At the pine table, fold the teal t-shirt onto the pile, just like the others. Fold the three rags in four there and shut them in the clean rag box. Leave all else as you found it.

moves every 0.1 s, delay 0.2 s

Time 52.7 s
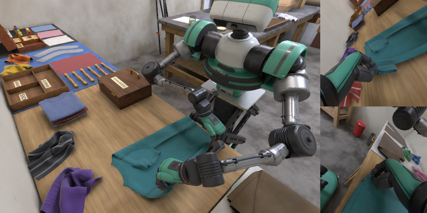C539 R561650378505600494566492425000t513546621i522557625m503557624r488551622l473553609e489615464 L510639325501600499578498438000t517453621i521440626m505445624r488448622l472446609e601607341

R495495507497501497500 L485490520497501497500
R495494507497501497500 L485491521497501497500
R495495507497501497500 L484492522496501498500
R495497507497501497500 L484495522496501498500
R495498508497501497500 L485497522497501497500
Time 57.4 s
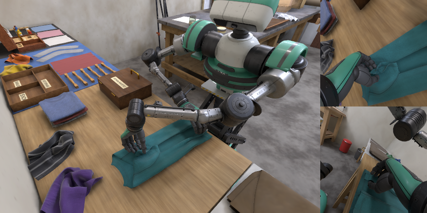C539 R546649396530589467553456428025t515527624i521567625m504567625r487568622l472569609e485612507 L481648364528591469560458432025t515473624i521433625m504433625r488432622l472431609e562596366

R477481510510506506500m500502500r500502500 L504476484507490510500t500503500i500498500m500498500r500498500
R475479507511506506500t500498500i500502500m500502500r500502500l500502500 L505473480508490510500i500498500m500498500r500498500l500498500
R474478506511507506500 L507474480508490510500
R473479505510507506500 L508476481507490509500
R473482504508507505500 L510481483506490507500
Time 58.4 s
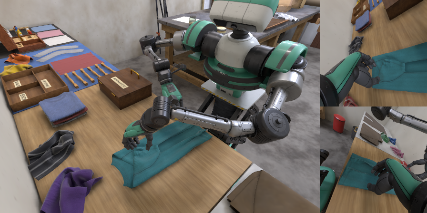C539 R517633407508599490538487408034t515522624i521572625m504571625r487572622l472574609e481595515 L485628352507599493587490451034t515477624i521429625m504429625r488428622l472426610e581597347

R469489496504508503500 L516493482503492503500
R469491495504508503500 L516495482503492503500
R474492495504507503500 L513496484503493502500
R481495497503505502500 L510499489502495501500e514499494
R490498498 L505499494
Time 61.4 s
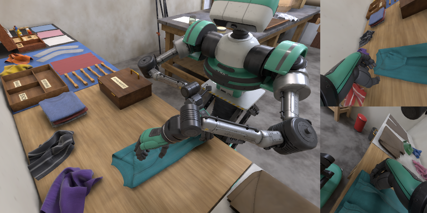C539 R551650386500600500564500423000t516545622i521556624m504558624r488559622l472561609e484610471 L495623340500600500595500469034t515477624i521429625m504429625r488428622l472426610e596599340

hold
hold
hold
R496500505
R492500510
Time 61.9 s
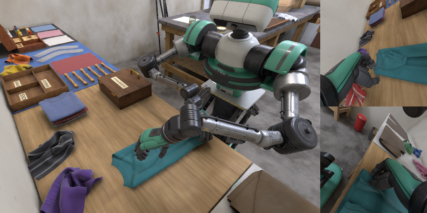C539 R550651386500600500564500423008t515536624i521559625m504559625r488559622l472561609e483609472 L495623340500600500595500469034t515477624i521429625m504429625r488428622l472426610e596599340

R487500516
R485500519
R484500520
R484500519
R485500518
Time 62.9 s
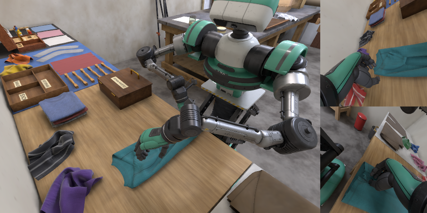C539 R535650401500600500561500421010t515534624i521559625m504560625r487560622l473563609e479605493 L495623340500600500595500469034t515477624i521429625m504429625r488428622l472426610e596599340

R482483504500510500500t500497500i500503500m500503500r500502500l500503500
R481485503500510500500r500502500
R481486502500509500500t501497500i500503500m500503500r500503500l500503500
R481487502501509500500
R480487501500509501500t500497500i500503500m500503500r500503500l500503500
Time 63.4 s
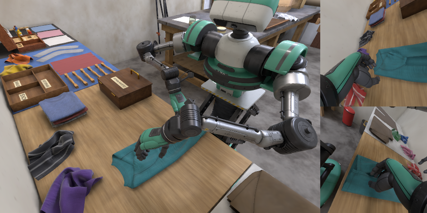C539 R526641403501600500546499411018t514530624i521563625m504564625r487564622l472566609e479600502 L495623340500600500595500469034t515477624i521429625m504429625r488428622l472426610e596599340

R479487500500510501500
R479487498500510500500t500497500i500503500m500503500r500503500l500503500
R479488498500509500500
R478489497500509500500t500497500i500503500m500503500r500503500l500503500
R477488496500510500500
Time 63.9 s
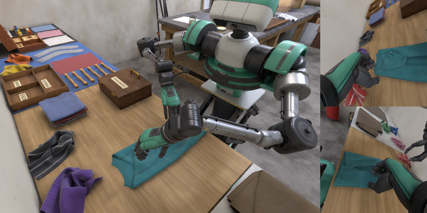C539 R515635403501600500530500405026t515527624i521567625m504568625r487568622l472570609e479596506 L495623340500600500595500469034t515477624i521429625m504429625r488428622l472426610e596599340

R477489495500510500500t500496500i500503500m500503500r500503500l500503500e498492499
R477489494500509501500t500497500
R476490492500509501500t500496500i500503500m500503500r500503500l500503500
R476490491500509500500t500498500
R481492492500508500500t500498500i500503500m500502500r500503500l500502500
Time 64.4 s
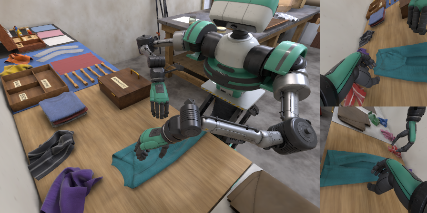C539 R502629400500600500513500401034t515522624i521571625m504572625r487572622l472574609e478592507 L495623340500600500595500469034t515477624i521429625m504429625r488428622l472426610e596599340

R487494494500505501500
R493497497500503501500m500501500l500501500
hold
R500500500500500500500
hold
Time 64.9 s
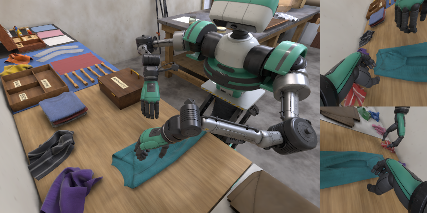C539 R495626397500600500503500400039t515520624i521575625m504574625r487575622l472576609e477592504 L495623340500600500595500469034t515477624i521429625m504429625r488428622l472426610e596599340

R499500500i500499500r500499500 L500500500500499500500
R492500496500503499500 L498500498501496500500
R484500491500506498500 L495501495502493500500t500501500
R475501484499508496500 L491503493504489500500
R469503480499510495500m500499500 L489505491505486500500i500499500m500499500r500499500
R467505478499512495500 L488507492506484500500
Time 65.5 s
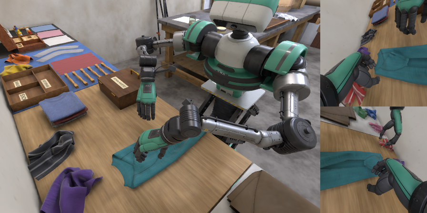C539 R490626394503600500498500400039t515520624i521574625m504574625r487574622l472577609e477592503 L494624339500600502597500476034t515478624i521429625m504429625r488428622l472426610e596599340

R468506478499513496500e498502481 L487508492506483500500t500501500i500499500m500499500l500499500
R469506478499513496500e499502481 L488509493505483500500
R471506478498512495500l500499500e499502480 L488510494505484499500t501501500i500499500m500499500r500499500l500499500
R472508477498512495500 L488511495505484500500
R472509477498513496500 L487511495505483500500
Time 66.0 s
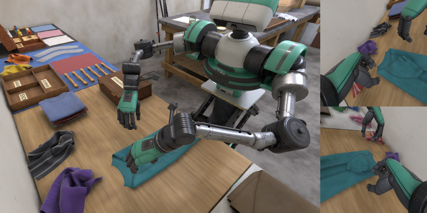C539 R474629382512599497476500403039t515520624i521574625m504573625r487574622l472577609e476594493 L487628335498599513600501506036t514479624i521427625m504427625r487427622l472425610e593600341

R474510474498515497500 L486512497504483501500t500501500
R476512470498516498500 L484513499504484502500
R479514468498516498500 L484516500503484502500
R482517469498515498500 L485519501503483501500
R487522477498514498500 L489523502503484501500
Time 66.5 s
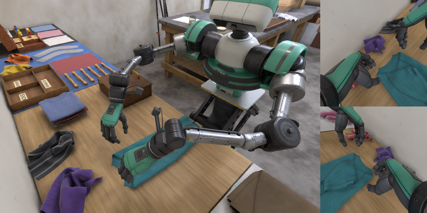C539 R462634369519598491455501411039t515520624i521574625m504573625r487574622l472576609e477596479 L481634333493598519594500533038t515480624i521427625m504427625r487426622l472425610e589603344

R493525486498513498500 L493525501503486502500
R498526494498508499500 L496526501502492501500
R500523498e502506499 L499524501
R500515501e501502501 L500514500
hold
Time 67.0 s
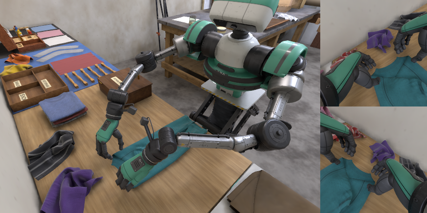C539 R457647358521596484436501423039t515520624i521574625m504573625r487574622l472576609e481601469 L475648334486596522583500555038t515480624i521427625m504427625r487426622l472425610e586608348

hold
hold
hold
hold
hold
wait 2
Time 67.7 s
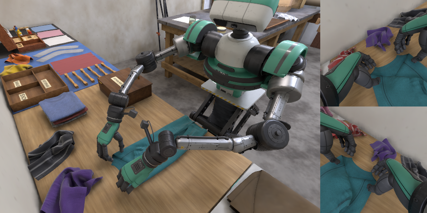C539 R456649358520597484436501423039t515520624i521574625m504573625r487574622l472576609e481601469 L475650334486597522583500555038t515480624i521427625m504427625r487426622l472425610e586609349

R499502499 L500502499
R497505498 L501505499
R497506497 L501507499
R497506497 L501507498
hold
R499501500
hold
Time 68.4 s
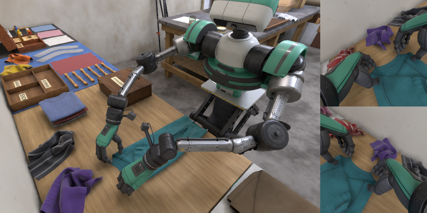C539 R455651357520596484436501423039t515520624i521574625m504573625r487574622l472576609e482602467 L475652333486597522583500555038t515480624i521427625m504427625r487426622l472425610e586610349

hold
L500500501
R501501500 L500501501
R501502500 L500502501
R501503499 L500503501
R501503499 L500503501
R501503499 L500503501
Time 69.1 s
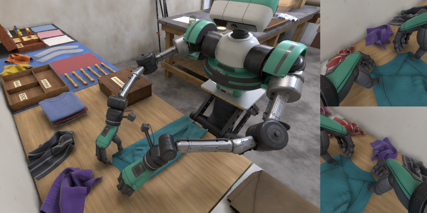C539 R455652357520597484436501423039t515520624i521574625m504573625r487574622l472576609e482602467 L475654333486597522583500555038t515480624i521427625m504427625r487426622l472425610e586610349

R501504500 L499503500
L499503500
L499503501
R501504500t501501500 L500504501
hold
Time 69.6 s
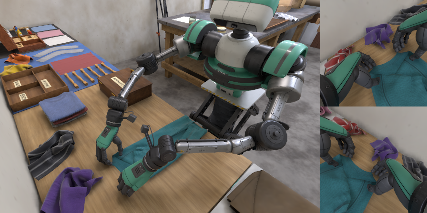C539 R455653356520597483436500423039t515520624i521574625m504573625r487574622l472576609e482603467 L475655334486597522583500555038t515480624i521427625m504427625r487426622l472425610e586611350

L500504500
hold
hold
R501504500500500500500
R501504500499501501500 L500504501500499500500t500499500
R502504500498501502500 L500504501500499501500
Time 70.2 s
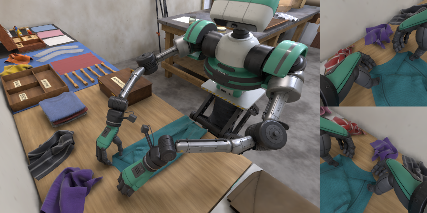C539 R455653356519597483436499423038t515520624i521574625m504573625r487574622l472576609e482603467 L475655334485597521583500555038t515480624i521427625m504427625r488426621l472425610e586611350

R502504500497500503500 L500504501500500501500
R501504500497500503500 L500504500500500501500
L500504500
R500505500 L500504500500500500500
hold
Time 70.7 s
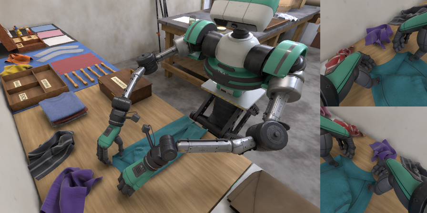C539 R456653356515597478435493424038t515521624i521574625m504573625r487574622l472576609e482604469 L475655334484597520583502556038t515480624i521427625m504427625r487426622l472425610e587612350

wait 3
R500504500501500500500
Rt500499500
R500505499501500499500
Rt500501500r500496500l500496500 Lt500496500i500502500m500501500r500505500l500504500
Rt500507499i500497499m500498499r500494500l500495500 Lt501487498i500507499m500504499r500506500l500505500
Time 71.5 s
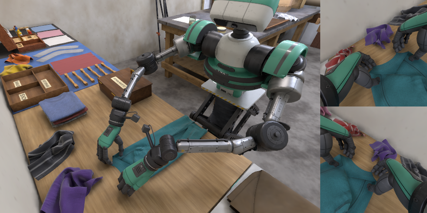C539 R456653356515597479435494424037t515521624i521574625m504573625r487574622l472576609e482604469 L475655334484597520583502556037t515479624i521427625m504427625r487426622l472425610e587612350

R500504500t501516497i500492499m500496499 Lt502478495i499511498m500506499r500506500l500505500
Rt502525493i499488497m500493498 Lt501480494i499511497m500507498r500505500l501504500
Rt502519494i499490498m500494499r500497500l500498500 L500505500501500499500t500492498i500505499m500505499r500506500l501505500
R500504500t499485503i500506501m500502501r500503500l500503500 Lt499503501m500503500r500506500l500505500
Rt498481506i501507503m500502502r500501500l500501500 Lt499506503i500498502m500500501r500505500l500503500
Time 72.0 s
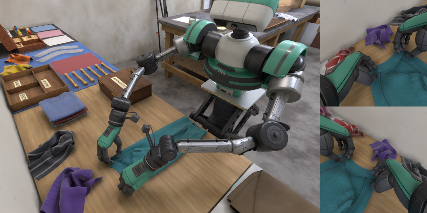C539 R455653356515597480435494424010t517540620i521563623m504568624r487569622l472571609e482604469 L475655334483597520583503556007t517458619i520439623m504434624r488431622l472431610e587612350

Rr500501500 Lt499509503i500496502m500498501r500501500l500498500
R500504500t499497501i500502500m500501500r500497500l500496500 Lt499510503i500496501m500499501r500499500l500496500
R501505500t500509498i500496499m500497499r500495500l500494500 Li500497501
Rt501519495i499491498m500495499 Lt500506501
Rt502526491i499487497m500493498 Lt500505501r499499500
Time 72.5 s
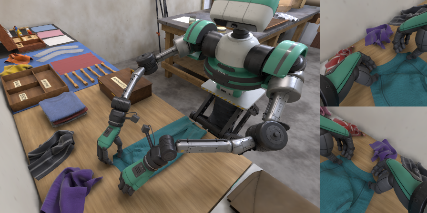C539 R455653356515597479435494424027t516528624i521569625m504569625r488568621l472570609e482604469 L475655334484597520583502555019t515469623i521435625m504434625r488434621l472432610e587612350

Rt502517494m500494499r500497500l500498500 Lt500505501
Rt500503499i500496499r500495500l500497500 Lr499499501
Rt500498502i500498500 Lt500499500i500503499m500501500r500504501l500505500
Rt498481507i501505503m500503502r500499500l501502500 Lt501489497i500507498m500503499r500506501l500507500
Ri501505502 Lt502481494i500511497m500505498
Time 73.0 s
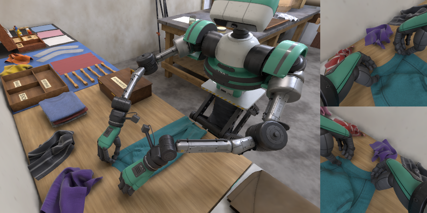C539 R455653356515597479435494424000t517548618i520559623m504561623r488564621l472564609e482604469 L475655334484597520583502555023t515472624i521434626m504434625r487434621l472431610e587612350

Lt502480493i500510497m500505498
R500505501t500497501i500499500m500499501r499498501l500498500 Lt502478490i500512496m500507498r500504500
L501505500t502483492i500510496m500506498r500504500l500501500
Lt502488495r500505500l500502500
Rm500499500 Lt501494498i499509497m500502500r500505500l500503500
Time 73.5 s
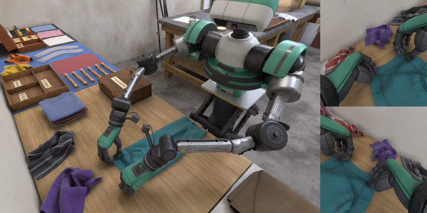C539 R455653356515597479435494424015t515532624i521563625m504562625r488563621l473565609e482604469 L474655334484597520583503555000t516451618i521443623m504442623r487438622l472438610e587611350

Rt500501500r500495500l500497500 Lt501493497i499510497r500505500l500503500
R501506501501500499500t501507498i500497499m500498499r500494500l500495500 Lt501494498r500504500l500503500
Rt501515495i500493498m500496498l500495500 Lt501496499i499509498m500501501r500504500l500503500
Rt502521492i499490497m500494498r500496500 Lt501498500i499507498
Lt500501501i499505499m500500501r500503500
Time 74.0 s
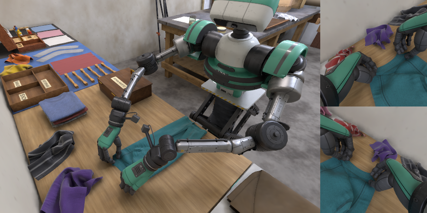C539 R455653356515597479436494424009t516536623i521560625m504560625r487559622l473560609e482604469 L474655334484597520583503555000t516451619i522444624m504444623r488443622l472442610e587611350

Rt501509496i500495498r500497500l500499500 Lt500502502i499504499r500503500l501502500
R501505502t503518491i500487495m500495498r500497500l500499500 Lt501497499i499506498m500501500
Rt503520490i500486495r500497500l500499500 Lt501496499r500502500
R500505501t503517491i499487495r500497500l500498500 Lt501497499
Rt503512494i498488495m501497499r500497500l500498500 Lt501498500i500505499
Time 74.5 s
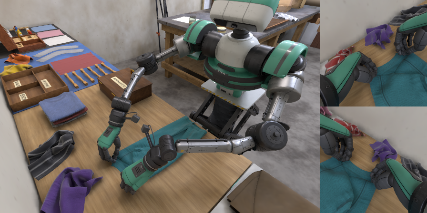C539 R455653356515597480436494424000t515550619i521556624m504554623r487556621l472558609e482604469 L474655334484597520583502555000t516454621i521445625m504445624r488447622l473445610e587611350

Rt503514493i498486495m501496499r500497500l500498500 Lt502488495i500510496m500503499r500501500l500501500
Rt505525484i498479491m501492497 Lt504474485i499518492m500507497
R501505501t506527482i499478489l500499500 Lt506467478i498523488m501510495r500502500
Rt505527482i497478489m500491496r500498500l500498500 Ll500501500
Ri497478489 Lt506472481
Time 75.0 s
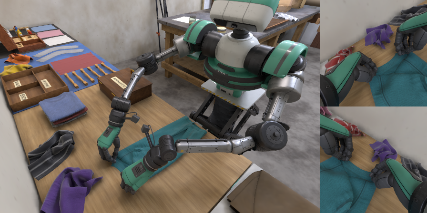C539 R455653356515597480436494424000t516553619i523555625m504553623r487553621l472555609e482604469 L474655334484597520583502555000t515450620i522445625m504448623r488448621l473446610e587611350

Rt506527482m501491496r500498501 Li497523488l500501500
R500500500500500500500r500498501l500499500 L500500500500500500500i497524488m500509496r500501501
Ri498477489 Ll500501500
hold
R500501500t506526481m500491495 L500501500t506472481r500501500
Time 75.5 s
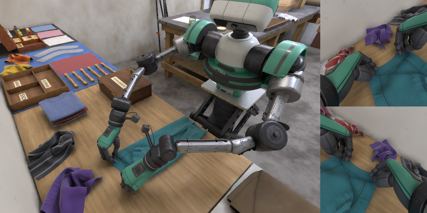C539 R455653356514597480436494424000t515554619i522556625m504552623r487551622l472553609e482604469 L474655334484597520583502555000t515448619i522446625m505448623r488450622l473448610e587611350

hold
Rt506525483 Lt506473481
Rt504515491i498483493m501495498r500502500l500502500 Lt504482490i498517492m500505498r500498500l500498500
R500500500t502495502i499495498m501502501r500505500l500506500 L500500500t501502501i499505498m499498501r499492501l500495500
R500498500t501482505i500502500m501507502r500507500l500507500 L501498500t500516505i497496500m499494502r500493500l500494500
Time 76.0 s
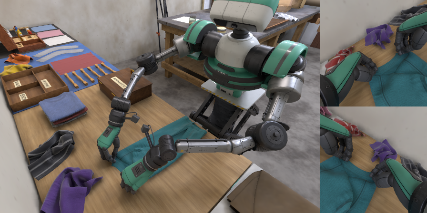C539 R455653356515597480436494424000t514554618i521556625m503551623r488551622l472553609e482604469 L474655334484597520583502555000t515448619i522446625m505448623r488451622l473448610e587611350

R500496500t501483505m500507502r500508500l500506500 L501496500r500491501l500495499
R500495501t500483504i500504500m500508501r500507500l500506500 L501495500t500516504i499494500m500493501r500493500l500494500
R500494501i500503500r500504500l500504500 L501494500t500507501i500497500m500497500r500496500l500495500
R500493501500501499500t500494501i500505500m500505500r500505500l500505500 L502493500500499500500t500506500i500495500m500495500r500495500l500493500
R500493501501501499500i500503500r500503500 L502493500m500497500r500498500l500496500
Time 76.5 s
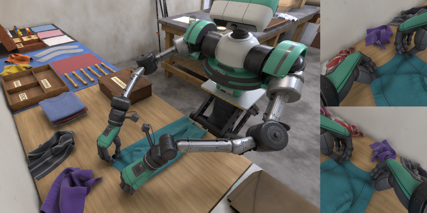C539 R455652356515597480436494424009t515535624i521560625m504560625r488560621l472562609e482604469 L475654334484597520583502555009t515465624i521441625m504441625r488440622l473440609e587611350

R500493502501502498500t500495500i500505500m500504500r500504500l500504500 L503492500501498499500t500505500i500495500m500495500r500495500l500495500
R501492503501502498500i500503500 L503491500501498499500r500497500
R501491504502502498500t500495500i500504500m500504500r500504500l500504500 L503490501501498499500t500505500i500495500m500495500r500495500l500495500
R501490504502502498500 L504490502501498499500
R501491503501502498500t500497500i500503500m500503500r500504500l500503500 L504491501t500504500i500497500m500497500r500497500l500497500
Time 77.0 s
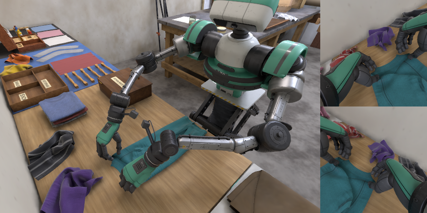C539 R455648357517597481433497426022t515528624i521565625m504565625r488566621l472568609e481602469 L476650334484597520582501558021t515471624i521435625m504435625r488434622l473432609e588610349

R501494503501502498500t500498500m500502500 L502493501500499500500l500498500
R500497502 L501496500500499500500
hold
hold
hold
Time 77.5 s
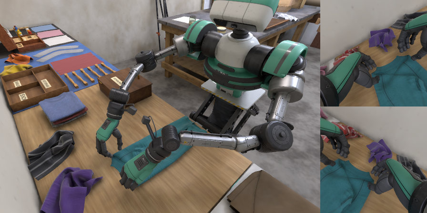C539 R456645358519597482431501428029t515525624i521569625m504569625r488570621l472571609e480601470 L477646334484597521580500560029t515475624i521431625m504431625r488430622l472428609e589609348

hold
L500500501
hold
L501500501
L501500501
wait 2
L500500500i500499501
Lt500505501i499493502m500505497r500501499
Lt500516502i498481502m501517485r501514491l502507498
Lt500528501i495471500m502524467r502528472l505524488
Lt500530498i495473497m502518459r502525458l506531469
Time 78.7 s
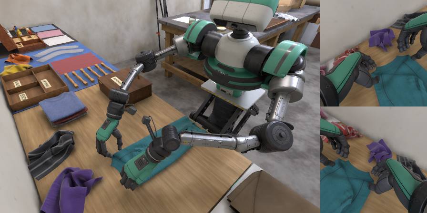C539 R456645358519597482431501428029t515525624i521569625m504569625r488570621l472571609e480601470 L477646334484597521580500560031t515477624i521429626m504432624r488431622l472428609e589609348

Li496484496r502513458l504522461
Lm501501484r501502475l501508469
Lm500500493
Li500498499r500499497l501500495
Ll501500498
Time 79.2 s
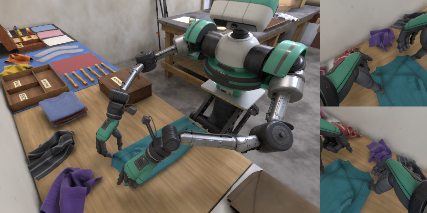C539 R456645358519597482431501428029t515525624i521569625m504569625r488570621l472571609e480601470 L477646334484597521580500560069t515511623i515397624m506457578r490461569l479462568e589609348

Rt500499500i500501500 Ll501500498
Rt500493501i499509502m500494497r500497499 Ll500500498
Rt500481502i497521502m501479481r501483489l503490497 Ll500500498
Rt500471500i495530499m502477465r502470469l506473483
Rt501472497i496526496m502485462r502474457l507469465 Ll500500499
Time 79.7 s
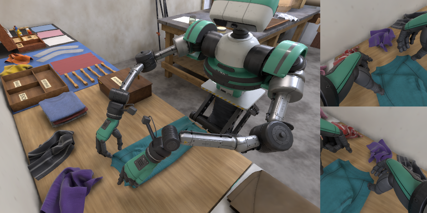C539 R456645358519597482431501428032t515523625i521572626m504568624r488569621l472571609e480601470 L477646334484597521580500560069t515512623i515399625m506457574r490460567l479462562e589609348

Rm501496472r501490463l504481459
Rt500491498r500500477l501495473
Rm500499494r500501493l500501486
Rt500499500m500499497r500500498l500501496
Rr500500498l500501497
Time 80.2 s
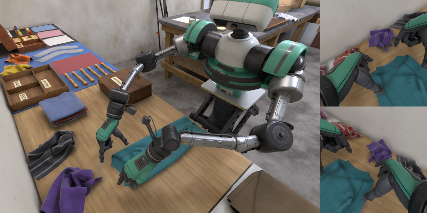C539 R456645358519597482431501428070t515490623i516605624m506544579r490539573l479538568e480601470 L477646334484597521580500560069t515512623i515399625m506457574r490460567l479462560e589609348

hold
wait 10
Rt500503501i499493502 Lt500498501i500499500
Rt500507501i499490502 Lt500495502i500505502r500500499l500499499
Rt500505501i500490502 L501500499t500499500i500501500
R499500500t500516503i501479502m500500497r500501498l501500498 L501500498t500495501i500503500
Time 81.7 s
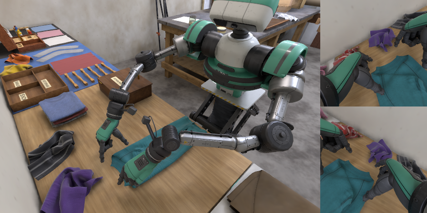C539 R456645358519597482431501428068t515489624i515602624m506544574r490540566l478539560e480601470 L477646334484597521580500560068t515511623i515399625m506457574r490460566l479461560e589609348

Rt500504500i500497500m501500500r500501500l501500500 L501500498501499499500t500491502i500504501m500500499
R499499500500501500500t500502499i500501499m500500501 Lt501478503i501515502m500500497r500500497l500500498
Rt500498499 L500499499t500497499i500496498m500500501r500500501l501500500
R500500501t500502499i500499499 L501500499i500495497m500500501r500500501
R500501501t500504500i500498500 L501500499t500506498l500500501
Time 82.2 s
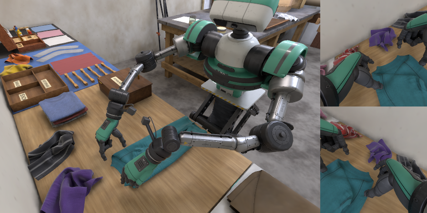C539 R455645358519597482431501428053t515499625i515591626m506543574r490540566l479539560e480601470 L478647334485596522580499561044t515494627i516414628m506457572r490460564l478461558e589609348

Rt500504500i500496500 L501501498t500498499i500501499
R499500500t500505500 L500501498500499500500t500496500i500504500
R499500500500501499500t500508500i500491500m500500499r500500499l500500499 Lt500486501i500515501m500500498r500500498l500500499
R500501500t500501500i500497500m501500500l500499500 L501501500t500497500i500503500m500500501r499500500l501500500
Rt500504500i500497500 L501501500500500499500t500496500i500504500m500500501r500500501
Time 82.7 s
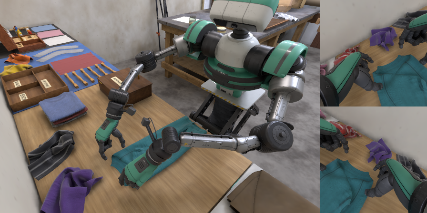C539 R455646359519597482430501428045t515505624i515587625m506544574r490541566l479539560e480601470 L478647333485596521579499561048t515496624i515409625m506457574r490460566l478461559e589609347

R500501501501500500500t500504500i500496500 L501501499t500497500i500504500m500500501r500500501
R499501501t500513499i501486499m500500498r500500498l500501498 L500501499500499500500t501486499i501516499m500500497r500500498l500500498
R499501500t500502500i500498500m499500500r500500501l500501500 L500502500t500498500i500503500m500499500r500500501l500500501
R500502500500501500500t499503500i499500500r500500501 L500502500t500493499i500507499m500499500r499500500l500501500
R500502500 L500502500t499501500i499497500m500500502r500500501l500500501
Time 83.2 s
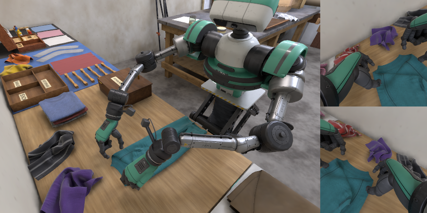C539 R454646359520596483430502429028t515515624i516574625m507544573r490540565l478539559e481601469 L478648332485597521579498562027t516483624i516425625m506457573r490460565l479461558e589609348

R500502500i500498500 L501502500501500499500i499501500
R500502500t500502500i500497500 L501502500t500499500i500501500
R500503501t501512498i501488498m500500498r500500498l501500498 L500503500500499500500t501493499i501508499m500500498r500500499l500500499
R500506501t500501500i500499500m501500500r500499500l501500500 L500506500t500498500i500502500m500500499r500500501l501500500
R500510500t501509499i501491499m500500499r500500499l500500499 L500510501t500492499i500508499m500500498r500500499l500500499
